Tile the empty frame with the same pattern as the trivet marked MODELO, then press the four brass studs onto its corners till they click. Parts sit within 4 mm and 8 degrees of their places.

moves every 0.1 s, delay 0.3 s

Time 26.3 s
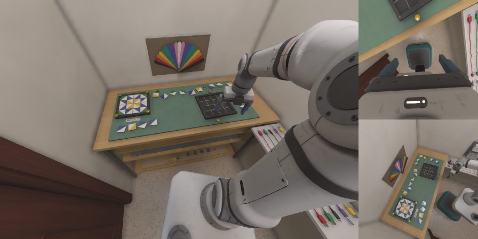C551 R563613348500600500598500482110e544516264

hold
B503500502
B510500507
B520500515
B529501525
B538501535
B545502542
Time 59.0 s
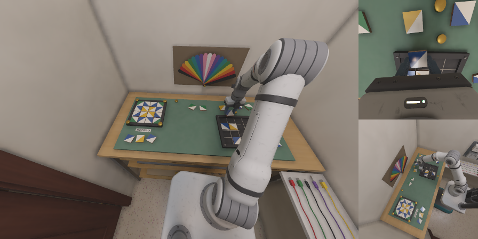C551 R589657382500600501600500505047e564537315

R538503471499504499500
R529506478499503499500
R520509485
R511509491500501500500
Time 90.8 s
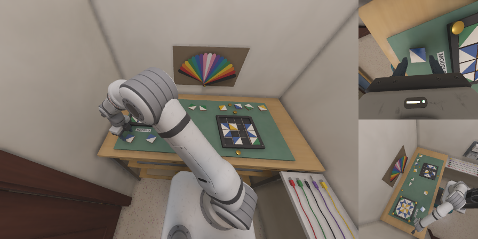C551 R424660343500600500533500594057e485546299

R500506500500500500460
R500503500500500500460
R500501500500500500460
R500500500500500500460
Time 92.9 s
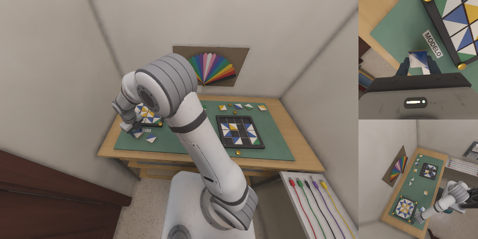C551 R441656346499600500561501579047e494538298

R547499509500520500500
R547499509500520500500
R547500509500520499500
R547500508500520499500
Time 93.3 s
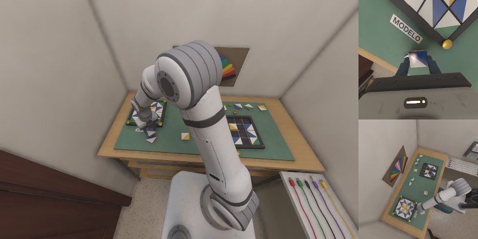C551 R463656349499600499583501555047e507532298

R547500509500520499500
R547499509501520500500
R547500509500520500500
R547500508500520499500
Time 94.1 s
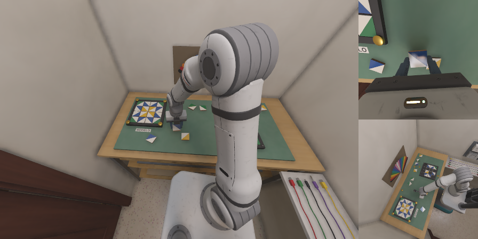C551 R500656356500600500600500504047e523527299

R547500508501520499500
R547500508500520499500
R546499509500520499500
R547499509500520500500
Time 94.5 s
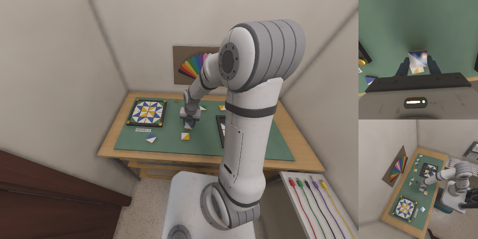C551 R519656359499600500597501475047e532526300

R547500509500520499500
R547500508500520499500
R547500509500520499500
R547499509501520500500
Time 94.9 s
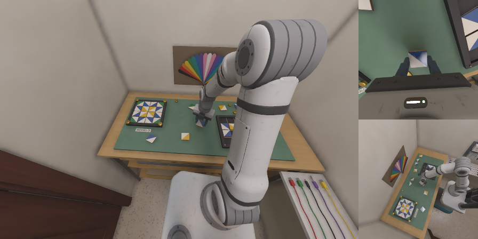C551 R538656362499600500586501449047e540526301

R547500508501520500500
R547500508500520499500
R547500509500520499500
R547499509500520499500
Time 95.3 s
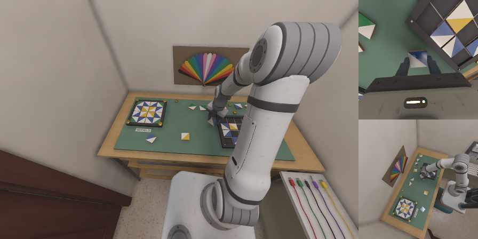C551 R560656366499600500565501424047e550528304

R546499508500520500500
R546500509500520500500
R546500509500520500500
R544501508500520499500
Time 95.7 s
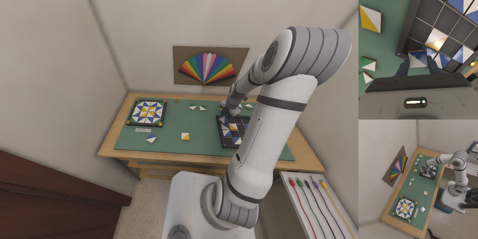C551 R577656369500600500544500410047e557530306

R540502507500520499500
R531505505500519499500
R521508504500517500500
R511509502501511500500
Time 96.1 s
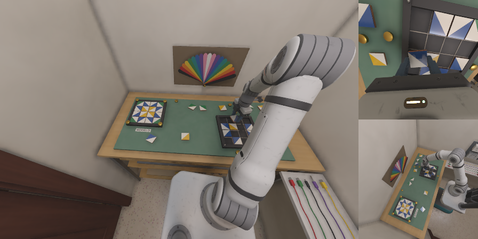C551 R596657372500600500517500401047e566534309

R505508501501506500500
hold
R500501500
hold
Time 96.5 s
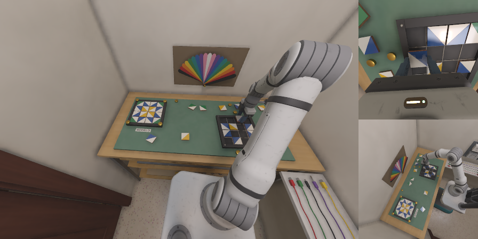C551 R604660373500600500496500400047e571537312

hold
R499503500
R499506500500499500500
R499508500
R499507500
R500505500
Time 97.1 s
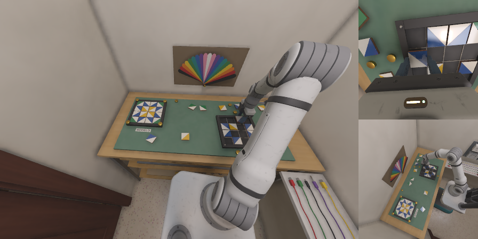C551 R604662374500600501495501400047e572538313

R500503500500500500511
hold
hold
hold
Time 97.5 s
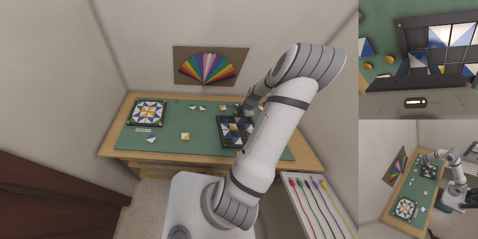C551 R604664374500600501496501400047e572539314

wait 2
R500493501
R501485504
R504480514500499500500
R508482525
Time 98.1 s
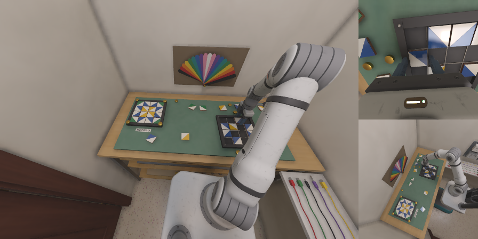C551 R604664374500600501496501400058e572539314

R512490536500498500500
R513496543500497500500
R514500546500497500500
R514501547500497500500
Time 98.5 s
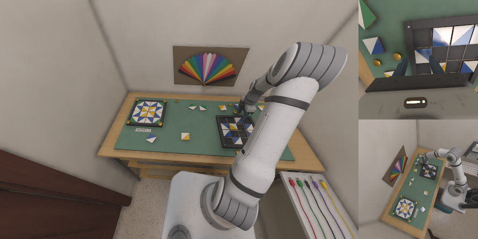C551 R606657381500600500497500400058e573541316

R513503543
R511505537500498500500
R508507526
R505508517
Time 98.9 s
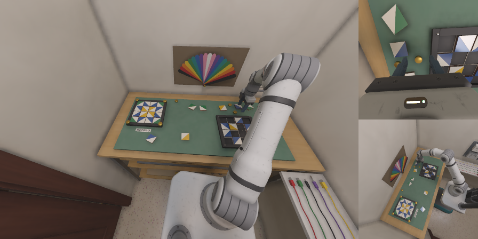C551 R611657397499600500501500400058e576550325

R503505507501499499500
hold
R500499500
hold
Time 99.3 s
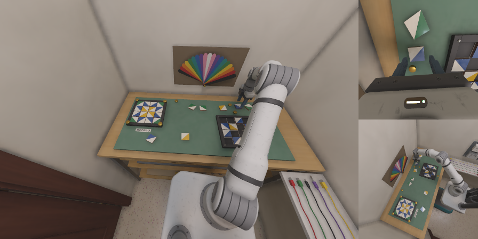C551 R615660409499600500503500400058e578561333

R500502500
R500510500
R500517500
R500518500
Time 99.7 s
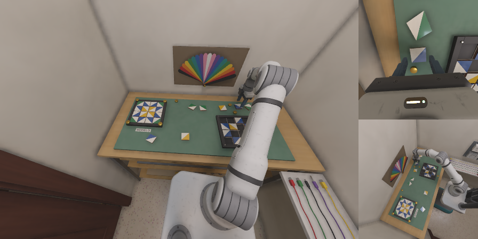C551 R615660410500600500504500400058e578561333

R500513500500501500460
R500507499500501500460
R500503500500500500460
R500500500500499500460
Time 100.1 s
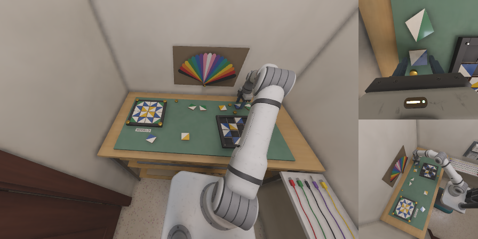C551 R615666410500600500504500400058e579563334

R500500500500500500490
R500500500500500500490
R500500500500500500490
hold
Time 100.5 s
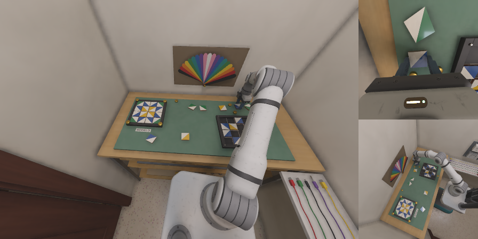C551 R615668410500600500503500400047e579564335

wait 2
R500492500
R499484498
R496478493
R491478486500501500500
R485482478500502500500
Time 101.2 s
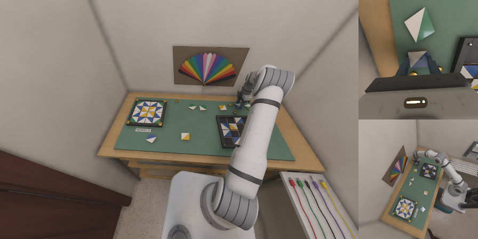C551 R615666410500600500503500400047e579564335

R480486470500502500500
R476492465500502500500
R475497462499502501500
R474500461499502501500
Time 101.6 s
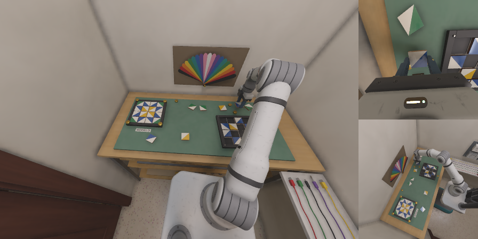C551 R611658403500600500502500400047e576555330

R475500462500503500500
R476500464500503500500
R478502467
R483506474499501501500
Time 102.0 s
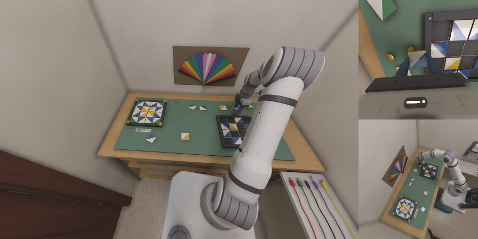C551 R600657388500600500499500400047e570543320

R488508482500501500500
R493509491500501500500
R497508496
R500505499
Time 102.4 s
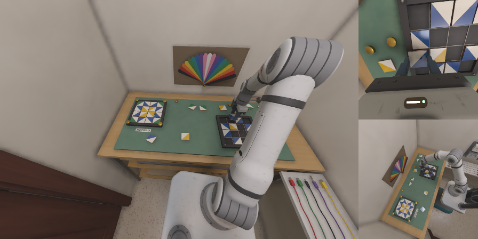C551 R592658376500600500496500400047e566536313

hold
hold
hold
R500502500
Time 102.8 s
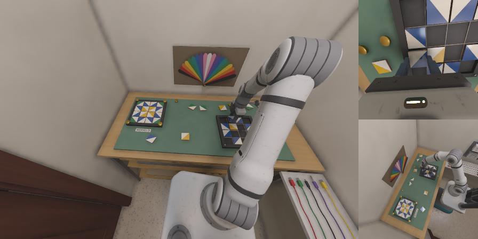C551 R591661374500600500495500400047e565536313

R500505500
R500507500
R500507500
R500505500
R500503500500500500511
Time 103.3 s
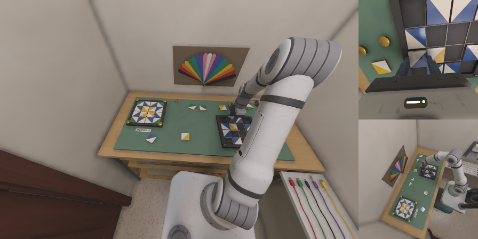C551 R591662374500600500495500400047e566536314

hold
hold
hold
hold
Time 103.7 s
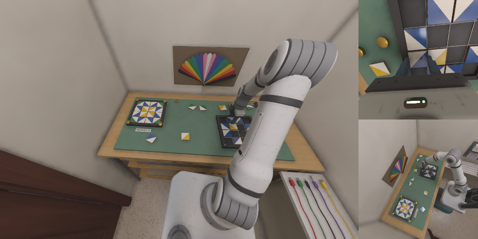C551 R591664374500600500495500400047e566537314

hold
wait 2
R498492501
R495485502500498500500
R486480507500494500500
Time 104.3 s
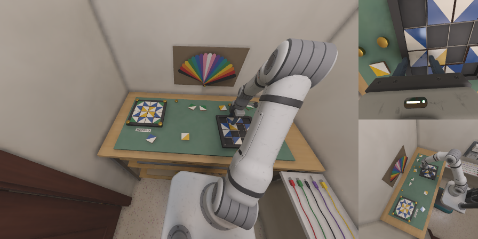C551 R591664374500600500495500400058e566537314

R475482513500489500500
R464489521500485500500
R457496523500482500500
R455500525500480500500
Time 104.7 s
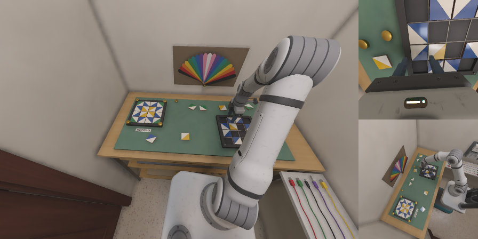C551 R587658376500600500501500400058e564535313

R454500525500480500500
R454500525500480501500
R454500525500480501500
R454499525500480500500
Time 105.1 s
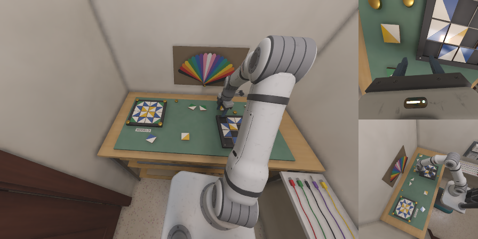C551 R567656387500600500530500405058e554536317

R453500524500480500500
R453500524500480501500
R455501525501480501500
R459502523501482500500
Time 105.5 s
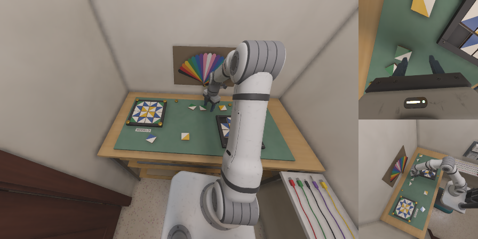C551 R551656397500600500553500415058e547540322

R463505520500484500500
R473507514500488500500
R483508509500493501500
R493505504501497501500
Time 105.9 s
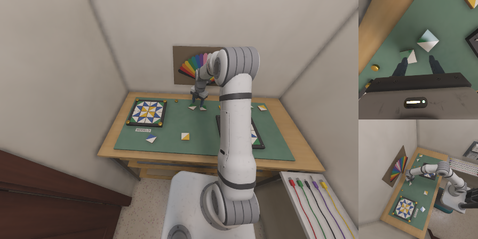C551 R531658407500600500575500434058e537547329

R498502501
R500499500500500500500
hold
R500500500
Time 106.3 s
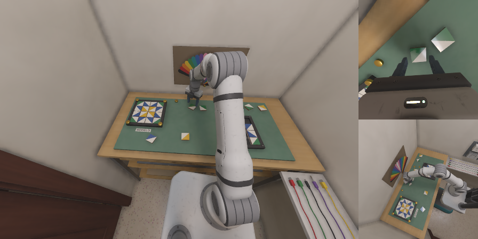C551 R527660410499600500580501440058e535549332

R500502500
R500510499
R501519499
R501519500
